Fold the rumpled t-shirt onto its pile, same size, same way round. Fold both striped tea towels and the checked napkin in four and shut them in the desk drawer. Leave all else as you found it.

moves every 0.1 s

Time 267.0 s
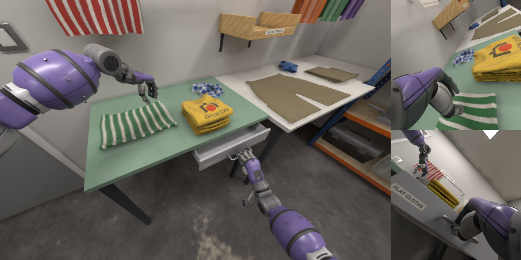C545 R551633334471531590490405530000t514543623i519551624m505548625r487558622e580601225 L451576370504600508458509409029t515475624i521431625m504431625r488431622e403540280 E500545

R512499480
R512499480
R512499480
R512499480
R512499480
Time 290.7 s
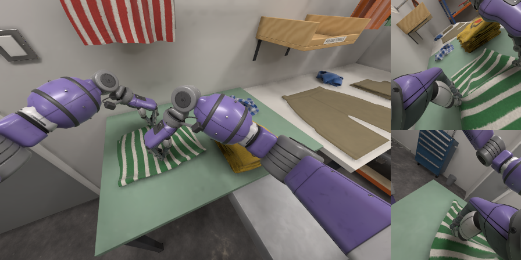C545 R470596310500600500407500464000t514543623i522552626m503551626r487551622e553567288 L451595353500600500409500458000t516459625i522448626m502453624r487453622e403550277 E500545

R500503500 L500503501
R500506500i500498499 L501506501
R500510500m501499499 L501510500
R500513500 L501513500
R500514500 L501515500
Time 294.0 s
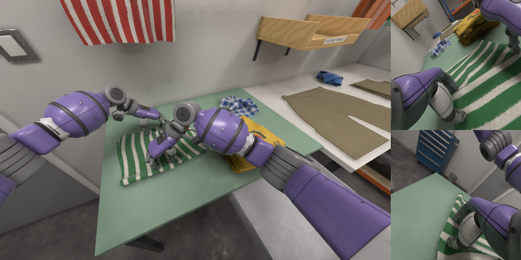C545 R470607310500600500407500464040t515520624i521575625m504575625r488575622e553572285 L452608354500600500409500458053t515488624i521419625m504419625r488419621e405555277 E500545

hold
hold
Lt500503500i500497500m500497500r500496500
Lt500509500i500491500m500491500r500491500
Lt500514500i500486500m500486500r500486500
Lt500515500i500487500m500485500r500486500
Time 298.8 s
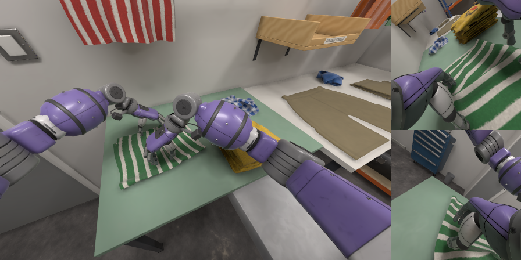C545 R470600310500600500405500468041t515519624i521575625m504575626r488575622e555569286 L450607352493600497410492458088t515505624i521401625m504402625r487401622e404553277 E500545

L501500501497500506500
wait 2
L500501500
Lm499500500
Lm499500501
L502501501
L505501502m499500501
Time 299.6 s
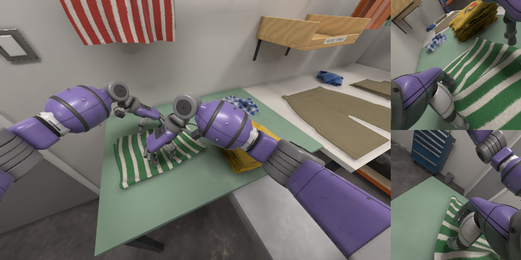C545 R470600310500600500405500468041t515519624i521575625m504575626r488575622e555569287 L450607352489599495410488458088t515505624i521401625m504402625r487401622e406552279 E500545

L508501504
L510501504
L510501504m500497500
L511501504m500496500
L511501505
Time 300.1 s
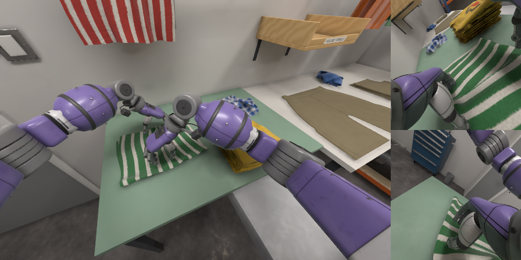C545 R470600310500600500405500468041t515519624i521575625m504575626r488575622e555569287 L455606354489599495410488458087t515505624i521401625m504404626r487401622e409552281 E500545

L510501505m500496500
L510501504m500496500
L510501504m500496500
L508501504m500496500
L506501503m500496500
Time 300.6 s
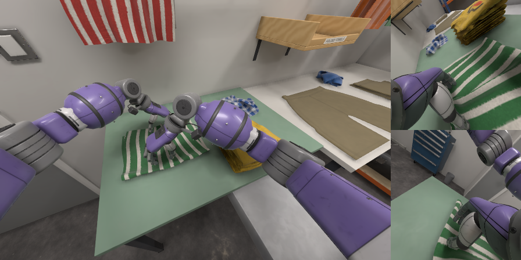C545 R470600310500600500405500468041t515519624i521575625m504575626r488575622e555569287 L460606356489599495410488458088t515505624i521401625m504402625r487401622e413552284 E500545

L504501501
hold
hold
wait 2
L500500500t500493500i500507500m500504500r500505500
L500498500500500499500t500487500i500512500m500511500r500511500
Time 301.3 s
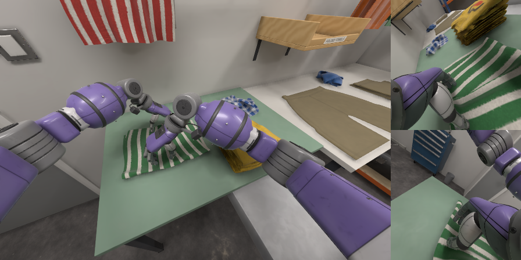C545 R470600310500600500405500468041t515519624i521575625m504575626r488575622e555569287 L461606357489599495410488458082t516501624i521405625m504402625r487404622e414552284 E500545

L500495500501500498500t499486500i500513500m500512500r500512500
L499493500502500496500t499487500i500513500m500512500r500512500
L499494499502500495500t500489500i500512500m500512500r500512500
L498496499502500495500t500495500i500505500m500511500r500505500
L500497500502500495500t500497500i500504500m500505500r500505500
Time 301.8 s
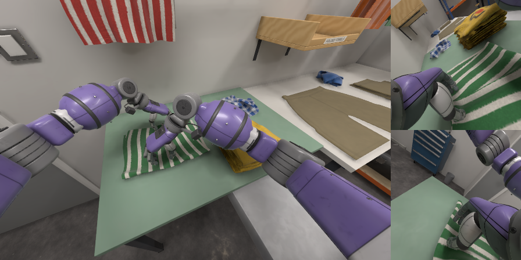C545 R470600310500600500405500468041t515519624i521575625m504575626r488575622e555569286 L461604357497600499410497457048t515485624i521422625m504422626r487420622e411553282 E500545

L500498500503500495500t500501500i500501500r500503500
L501499500503500495500t500493499i500506499m500501499e494501495
L501500499502500495500t500499500i500501500m500502500
L501500499501500496500t500495500i500503500m500503500
L501501499501500497500t500501501i500498501m500501501
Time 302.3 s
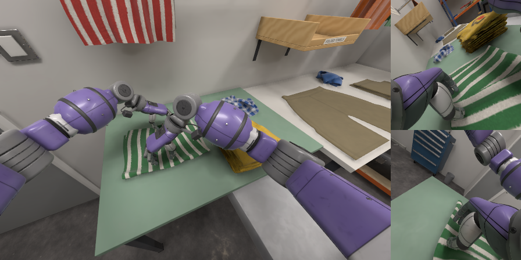C545 R470601310500600500405500468041t515519624i521575625m504575626r488575622e555569286 L462604357505600502410506457041t515481624i521426625m504424625r487423622e409555280 E500545

hold
Lt500502500m500499500
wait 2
L500502500
L500504501
L500506501
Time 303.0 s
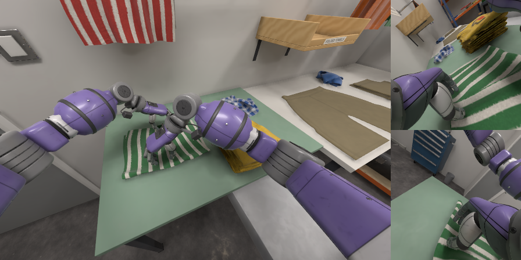C545 R470601310500600500405500468041t515519624i521575625m504575626r488575622e555569286 L462604357506600503410507458044t515483624i521424626m504424626r487423622e409555280 E500545

L500507500
L500508500500500501500
L500508500
L500507500
L499505500
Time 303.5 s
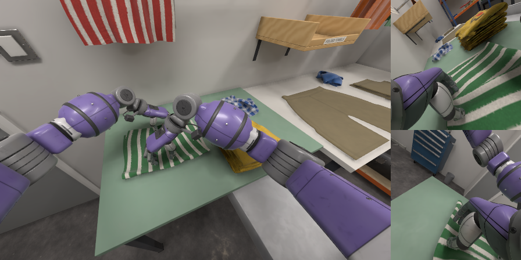C545 R470601310500600500405500468041t515519624i521575625m504575626r488575622e555569286 L462608357505600503410506457044t515483624i521424626m504424626r487423622e409557280 E500545

hold
L500503500
hold
hold
L500504500499500502500
L500504500498500504500
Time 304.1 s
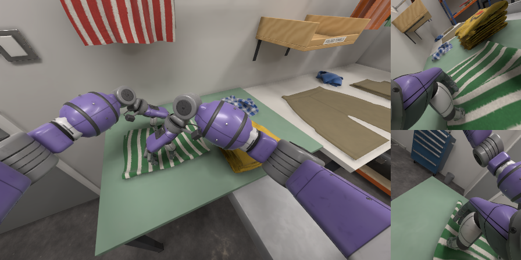C545 R470601310500600500405500468041t515519624i521575625m504575626r488575622e555569287 L462608357504600502410504457043t515482624i521424626m504424626r487423622e410557280 E500545

L500503500498500503500t499500501
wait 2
Lt499501500
hold
L500503500t499508500i500494500m500494500r500494500
L502503501t499515500i500488500m501487500r500489500
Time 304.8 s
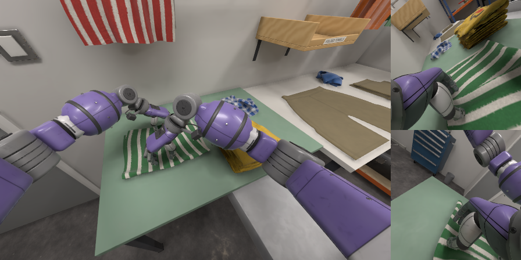C545 R470601310500600500405500468041t515519624i521575625m504575626r488575622e555569287 L462608357501600501410501457047t515484625i521421626m504421625r487420622e411556281 E500545

L502503501t499523499i500481499m501479499r500484500
L502503501t500526497i500485499m501478498r500486500
L502503501t501522497m500482498
L503502501t501514497i500498500
L503501501
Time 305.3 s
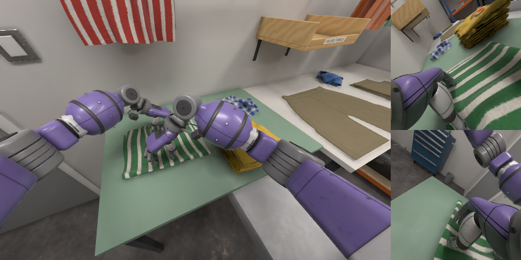C545 R470601310500600500405500468041t515519624i521575625m504575626r488575622e555569286 L463609358501600501410501457096t515513622i521404625m505396624r487404622e412556282 E500545

L503501501t500495502i500504501m499500501r500503500
L503501501t500481504i500508501m499507502r500505500
L503501501t501471504i500512501m500511502
L503502502t501465501i500515500m500512501
L503503502t501473500
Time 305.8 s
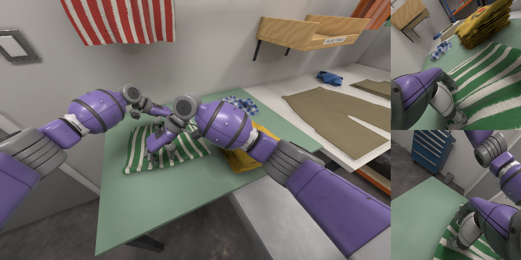C545 R470601310500600500405500468041t515519624i521575625m504575626r488575622e555569287 L465608359501600501410501457061t515489626i521419626m504406625r487409622e414556283 E500545

L503503501t501484499m500507500r500504500
L504504501t501492498i500506499m500509500r500510500
Li500507499m500511499r500515500
Lt501498499i500505500r500513500
Lt501500500i500502500m500506500r500509500
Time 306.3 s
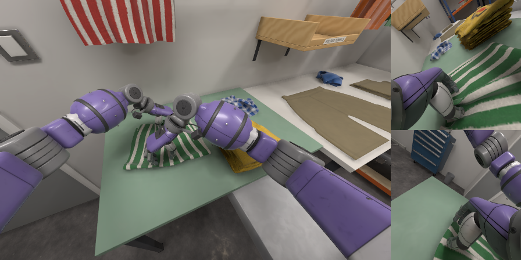C545 R470601310500600500405500468041t515519624i521575625m504575626r488575622e555569287 L466608359501600501410501457042t515480624i521427625m504418625r487424622e415556283 E500545

Li500501500m500504500r500505500
Lr500504500
Lt500501500m500502500
Lr500502500
L494503497t500502500i500499500r500499500
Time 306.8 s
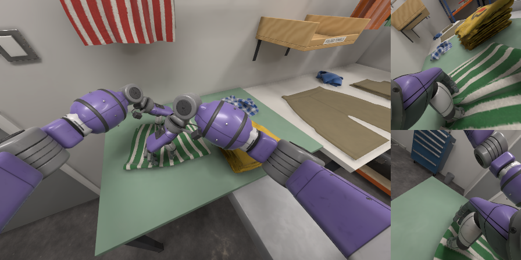C545 R470601310500600500405500468041t515519624i521575625m504575626r488575622e555569287 L466608359501600501410501457041t515480624i521428625m504421625r487429622e415556283 E500545

L485502493t500505500i500495500m500498500r500494500
L483502492t500509500i500490500m500496500r500488500
L488503495t500510500i500490500r500488500
Lt500509500i500492500m500497500
L497502499t501508500i500494500
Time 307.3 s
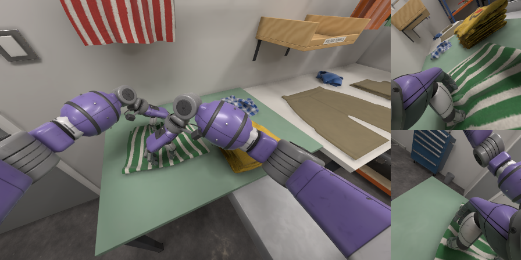C545 R470601310500600500405500468041t515519624i521575625m504575626r488575622e554569287 L461609357501600501410502457056t514487624i521416625m504416625r487416622e410556281 E500545

Lt501507501i500498500m500499501
Lt501506501i500501500m500500501
hold
Lm500501500
Lt501500500r500502500
Lt500493500i500503500m500502500r500505500
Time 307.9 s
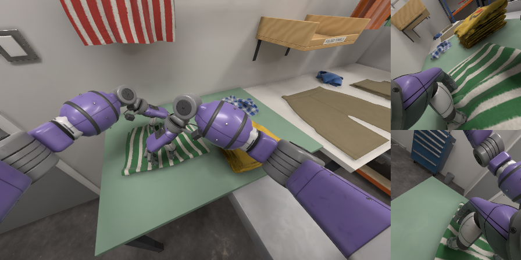C545 R470601310500600500405500468041t515519624i521575625m504575626r488575622e555569287 L461608357501600501410501457061t515492625i521416625m504415625r487416622e410556280 E500545

R499499500 L499498500t501482498i500509499m500505499
R499497500 L499490500t502470495i500516499m500509499r500504500
R494493500500501500500 L498479500500500501500t503465491i500521497m500513498r500505500
R488490498500502500500 L494470499t502472491i500519496m500514498r500508500e491483501
R483489496500503500500 L484472498t498517504i500493501m500501501r500503500
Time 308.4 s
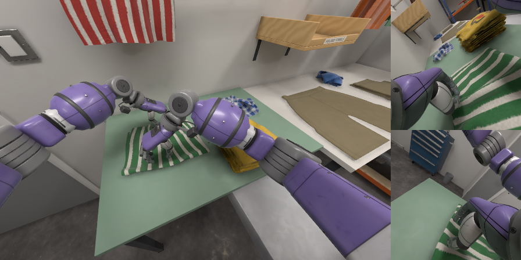C545 R468598310500600500405500470041t515519624i521575625m504575626r488575622e552568287 L459601356500600501410500457007t518455617i521439622m504428624r487424622e408552281 E500545

R479491495500503500500 L471481498499500500500
R480494496500503500500 L469491498i500486503
R489497498 L483496499
hold
L501500500
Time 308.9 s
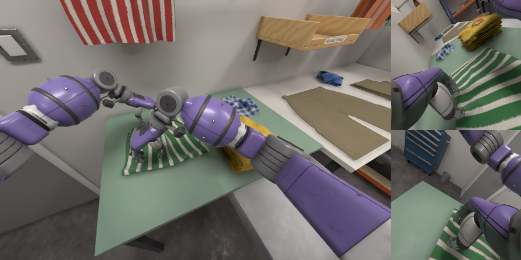C545 R461595308500600500404500473041t515519624i521575625m504575626r488575622e547566288 L449595355500600500409500457042t515481624i521425625m504425625r487424622e403549278 E500545

hold
hold
R495500499 L493500498
R489499497500501500500 L486499496
R482499495500502500500 L477499494
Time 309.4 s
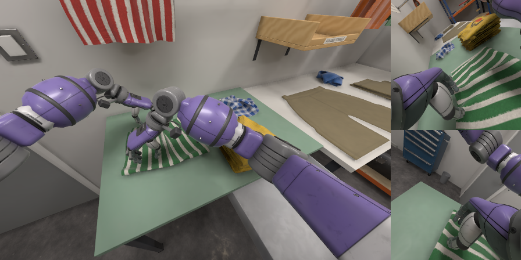C545 R458595307500600500403500474041t515519624i521575625m504575626r488575622e545566288 L445595354500600500409500458042t515482624i521425625m504425625r487424622e402549277 E500545

R478499494500502500500 L471499492
R477499494500503500500 L469499491
R476498493500503500500e484492502 L468498491
R475498493500503500500e485486505 L468498492
R477499494500502500500e486485505 L468498492
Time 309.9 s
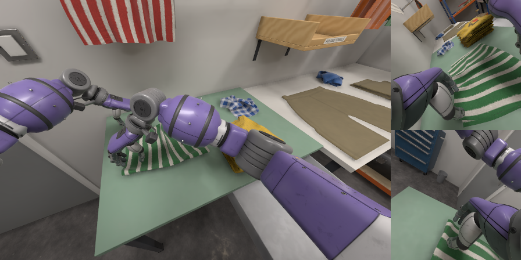C545 R446594304500600500402500479041t515519624i521575625m504575626r488575622e537563289 L430594350500600500410500457042t515482624i521425625m504425625r487424622e395548271 E500545

R481499494500502500500e489488503 L474500493
R487499496e492491502 L483499495
R493500498e496496501 L491500497
L497500499
hold
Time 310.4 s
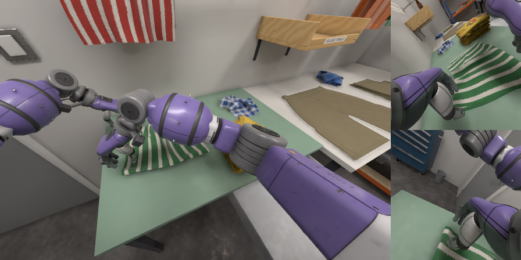C545 R440594303501600500402501480041t515519624i521575625m504575626r488575622e533559290 L422594348500600500409500457042t515482624i521425625m504425625r487424622e392548268 E500545

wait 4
L500499501
hold
hold
hold
R498503501t500502500i500499500m500499500r500497500 L501504501500501500500t500498500i500502500m500502500r500502500
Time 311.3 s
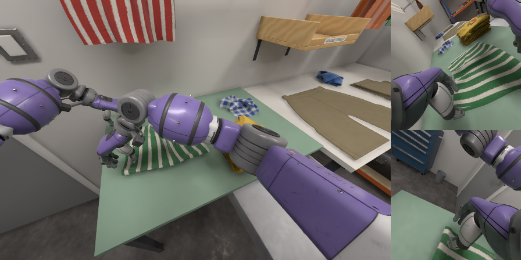C545 R440594303500600500402500480041t515519624i521575625m504575626r488575622e533559290 L422593348500600500409500458042t515482624i521425625m504425625r487424622e393548268 E500545

R496507502t500508499i500497500m500497499e498496501 L502508501
R493512503500499500500t500503500i500498500m500497500r500498500e496493502 L502513502500502500500i500501500
R492514504500498500500t500504500i500498500m500498500r500499500e494492501 L502516503500503500500
R493516503t501512498i500493499m500496499e494494500 L502518503500504500500
R495518503500498501500t500501500i500499500m500499500e495495501 L502518502500503500500
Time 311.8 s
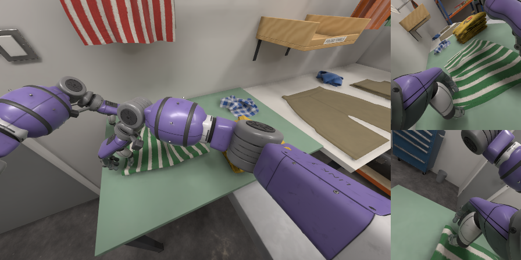C545 R437601304501600500402500478026t516529623i521569625m504571625r488572622e530556291 L423601350500600500407500462038t515480624i521426625m504427625r487426622e396550271 E500545

R497519502t500496500e498497501 L501519500500502500500
R499517501e499498501 L501517500
R500514500e499498501 L500513500
R500511500e499499500 L500510500
R500506500
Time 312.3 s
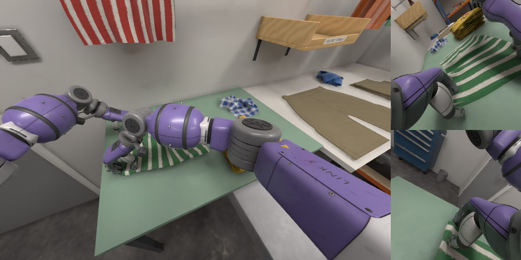C545 R436609305500600500403500477034t515522624i521572625m504571625r488572622e529555291 L424608350500600500407500463038t515480624i521427625m504427625r487426622e398554271 E500545

hold
Rt500500501
Lm500499500
Rt500501500i500498500m500497500r500497500 Lt500497500i500502500m500502500r500504500
R501501500t500505500i500496500m500495500r500495500 L501502501t500495500i500504500m500504500r500506500
R503501500 L502501501t500495500r500506500
R504501501i500496500m500495500r500495500 L502501501500501501500t500495500i500504500m500504501r500506500
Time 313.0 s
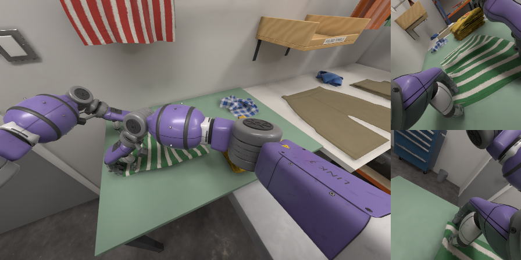C545 R437609305500600500403500477027t515526624i521568625m504567625r488568622e530555291 L424608350501600500407501463031t515476625i521429625m504430625r487431622e398554272 E500545

R503501501t500504500i500496500m500495500r500495500 L502501501t500495500i500504500m500504500r500506500
R503501501t500503500i500496500m500495500r500495500 L503502501t500495500i500505500m500504500r500506499
R503501501t500503500i500496500m500495500r500495500 L503502501t500495500i500505500m500505500r500506499
R503501501t500503500i500496500m500495500r500495500 L503502501t500496500i500505500r500506500
R504501501t500503500i500495500m500495500r500495500 L502502501t500495500i500504500m500504500
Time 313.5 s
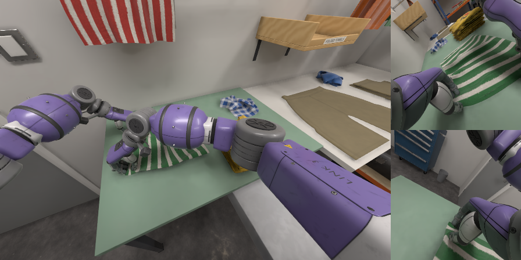C545 R438609305500600500403500477015t515531624i521563625m504561626r488561622e531555291 L426608351500600500407500464018t515469625i521436625m504436625r487440621e399554272 E500545

R504501501t500503500i500495500m500494500r500495500 L502502501t500495499i500505500m500504500r500505500
R503501501t500504501i500495500m500494500r500495500 L503502501t500494499i500505500m500504500r500506500
R503501501t500504500i500494500m500494499r500495500 L503502501t500494499i500505500m500504500r500506500
R503501501t500505500i500494500m501493499r500495500 L503502501t500495500i500505500m500504500r500505500
R503502501t500506499i500493499m501493499r500495500 L503502501t500495500i500506500m500504500r500506500
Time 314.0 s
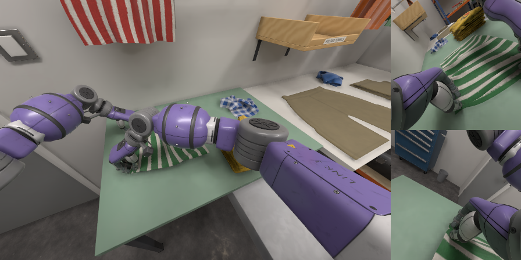C545 R440608305500600500403500477005t515535625i521557626m504553626r488552622e533556292 L427608351500600500407500464008t515465625i521442626m504443625r487449622e399554273 E500545

R502502501i500492499r500495500 L503502501t500494500i500506500m500504501
Rt500502500i500492499m500494499r500495500 Lt500493499i500507499m500504500
Rt501509498i499494498m500496498 Lt500497499i500508499m500505500
Rt503524491i498486494m500491495 Li500507499m500506500
Rt505537483i498481490m501488493 Li500505499
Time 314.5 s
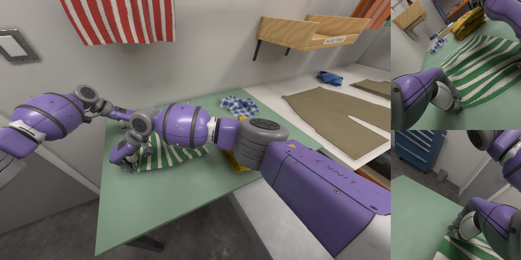C545 R440608306500600500403500477000t513537625i521549625m503550626r488547622e533556292 L428608351500600500407500464000t515465625i521451625m504449626r487453622e400554273 E500545

Rt506538481i498482490m501487493 Lm500506500
Rm502488494 Lt501484495i499506498m500504498
Lt503471488i498513494m500507495
Lt505462481i497519490m501508494
hold
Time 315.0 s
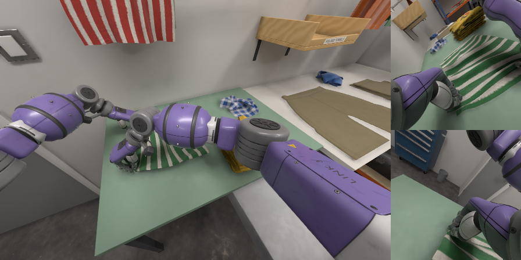C545 R440608306500600500403500477000t515540624i522550625m507551627r488547622e533555292 L428608351500600500407500464000t514456623i522452625m505453624r487453622e400554273 E500545

Lt505469483
R500501499 L499500500
R499499497500499499500 L498498498500499500500
R497496495 L495495496500498500500t505471484
R494492493500498500500 L492491493500498500500
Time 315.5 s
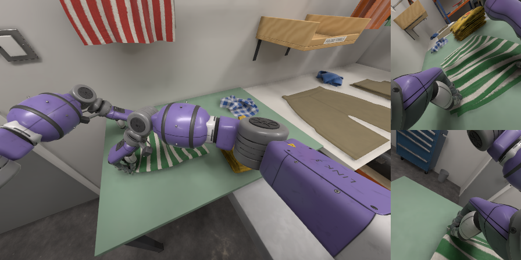C545 R440607304501600500403500476000t515540624i522550625m507551627r488547622e533555292 L426607350500600500407500462000t515455623i522451625m506452624r487453622e398554272 E500545

R493490492500497500500 L490489490500497499500
R493491490500497500500 L489491488500497499500
R493493488 L488494487500497500500
R493495488500499500500 L488496487500497500500t504473485i497517491m499506496r500496500
R493497488500498500500 L488497486500497500500
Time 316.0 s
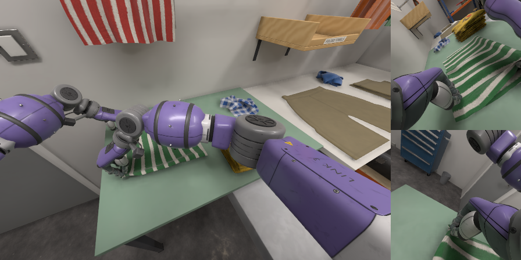C545 R436603299500600500404500472000t515540624i522550625m507552627r488547622e530553292 L420603344500600500410500457000t515455623i522450625m506452624r487451622e391552264 E500545

R493498488 L488497485500497500500t504476487i497516492m498505497
R494498488 L490498486t502484492i499512494m498503498e487492484
R496499491500499501500e498497501 L492499489500498500500t501493497i500506498m499500500e490494489
R497500494 L494500493t500503500i500501500m500498501
L497501496i499500500m500498501
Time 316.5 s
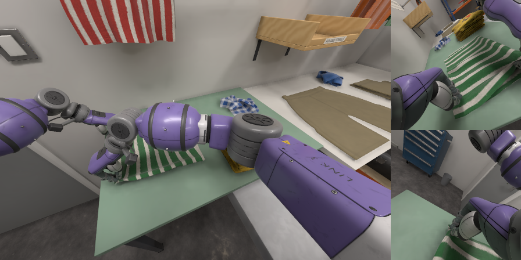C545 R434603294500600500404500471000t515540624i522550625m507552627r488547622e529552292 L416603338500600500411500454000t514456622i523449626m504451624r487449622e385549257 E500545

Lt500502500
hold
hold
R500504499 L500496501500497500500t501499499i501497501r500499500
R500507499 L499493502500494500500t501505500i501489503m499493501r500494500
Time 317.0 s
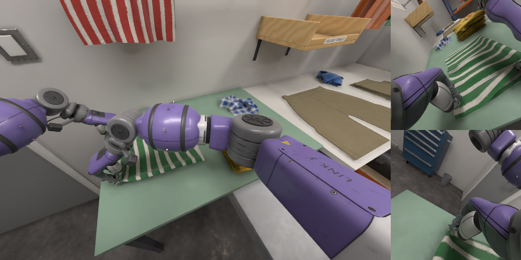C545 R434604294500600500404500471000t515540624i522550625m507552627r488547622e529553292 L416602338500600500412500452000t513460623i522451625m503450625r487449622e385549257 E500545

R501509499 L499491502500493500500t501514500i502483502m500486501r500487500
R501509499 L499492502500493500500t501518501i501480501m500482501r500483500
R501506499 L499495502i499485499m501487500r500488500
Lt500507501m501492500r500492500
hold
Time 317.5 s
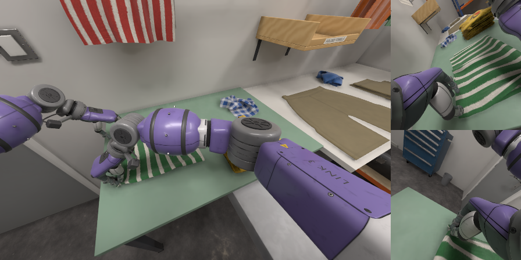C545 R434607293500600500404500471000t515540624i522550625m507552627r488547622e529555291 L416599339500600500416500445033t514477624i522429626m504430626r487431622e384548255 E500545

hold
R498500500i497482491 Lt501499500i499500499
R496500499t503523489i498490495m497493495r499506501 Li499501499m500501499
R495500498t501502497i499508500m498506498r499513501
R495500498t500486500i499517500m498513499r499521500
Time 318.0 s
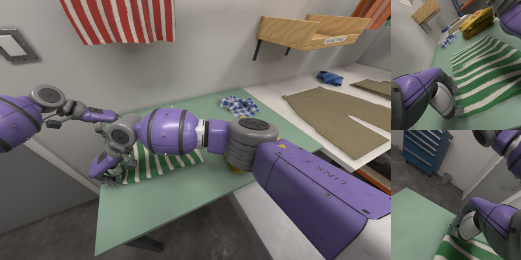C545 R433607293500600500404500471000t514541623i521552625m505553626r487552622e528555291 L416599339500600500416500446032t515477624i521430625m504430625r487430622e384548256 E500545

R495500499t501483501i500517501m499518500r500516499
R495500499t501482502i500514500m499514500r501510499
R496500499t500492501i500505500m499506500r501504500
R496500498t500499500
R496500498i500499500m500499500r500501500
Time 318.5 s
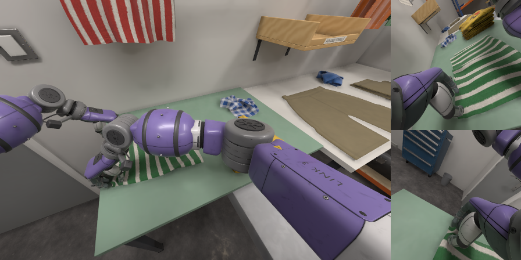C545 R430607292500600500404500471030t515524624i521569625m504569625r488569622e525555290 L416599339500600500416500446032t515477624i521430625m504431625r487430622e384548256 E500545

R495500498
hold
hold
hold
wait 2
R499492500500502499500 L499498500500497500500
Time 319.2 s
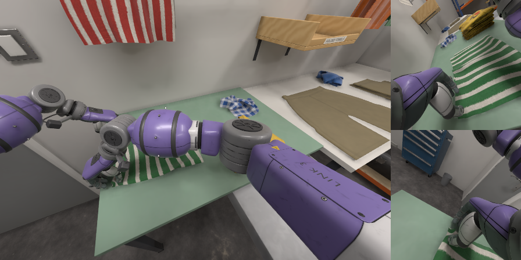C545 R429607292500600500404500471029t515525624i521569625m504569625r488569622e524555290 L416599339500600500416500446032t515477624i521430625m504431625r487430622e384548256 E500545

R498482499500505499500 L498495501500493500500
R498475499500508500500 L496494502500489500500
R500474502500512501500 L495494503500487500500
R505479509500515501500e511482508 L496495502500487500500
R511486518500516500500e515486507 L498496502500487500500
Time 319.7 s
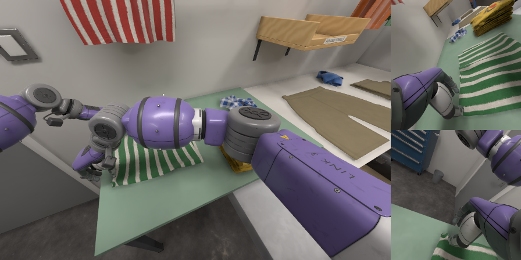C545 R429595293500600500401500488029t515525624i521569625m504569625r488569622e527547293 L414596340500600500428500431032t515477624i521430625m504431625r487430622e382546253 E500545

R518491527500516499500e519491506 L498498502500488500500
R522493533500515500500e522494506 L498499502500489500500
R524495535500514500500 L499499501500491500500
R524496535500513500500 L499499501500491500500
R523496535500512500500 L499499501500492500500
